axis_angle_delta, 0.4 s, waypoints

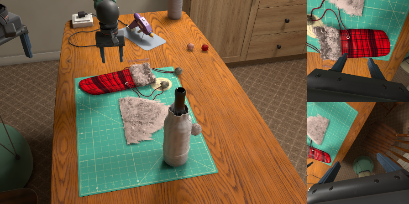R 751 -27 373, 0 0 -100, 0 -100 0, 110. L 707 422 113, 0 0 -100, -77 -63 0, 61. Camera 1446 -398 861, -41 62 -67, 84 55 0

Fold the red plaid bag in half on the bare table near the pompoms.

right position: 0.0 0.0 0.0; rotation: 0.88 -0.48 -0.05 0.1
left position: 1.5 -0.3 -9.1; rotation: -0.02 0.01 1.00 12.9
